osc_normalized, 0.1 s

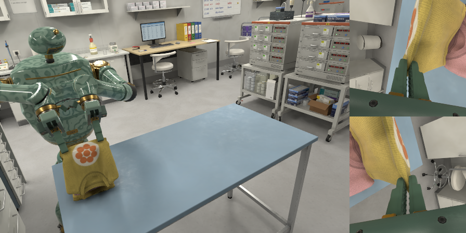R 706 -68 215, 68 8 -73, 73 -8 67, 6. L 710 48 215, 67 -8 -74, -74 1 -67, 5. Base. Camera 1440 -70 606, -78 45 -43, 53 85 -7

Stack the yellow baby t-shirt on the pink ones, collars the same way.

[-0.038, 0.005, 0.000, 0.000, 0.000, 0.000, 0.90, -0.042, 0.002, -0.003, 0.000, 0.000, 0.000, 0.96, 0.000, 0.000, 0.000]
